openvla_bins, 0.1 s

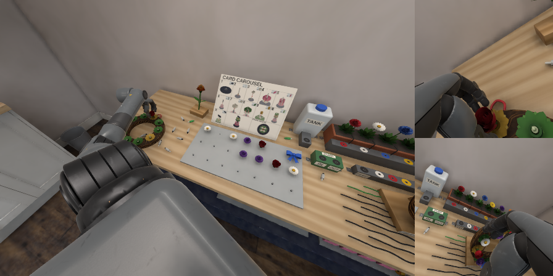R 552 121 198, 0 64 76, 71 -54 46, 96, tips 17 -13 122, 29 106 123, 6 107 125, -18 107 121. L -357 -161 887, 2 64 77, -16 76 -63, 44, tips 16 -17 123, 26 -78 125, 6 -77 124, -13 -41 60. Base. Head 45 50. Camera 649, 0 -64 -77

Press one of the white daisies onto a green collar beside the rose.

128 128 128 128 128 128 255 128 128 128 128 128 128 128 128 128 128 128 128 128 125 124 128 128 128 115 128 128 128 128 128 128 128 129 128 128 128 130 128 128 128 128 128
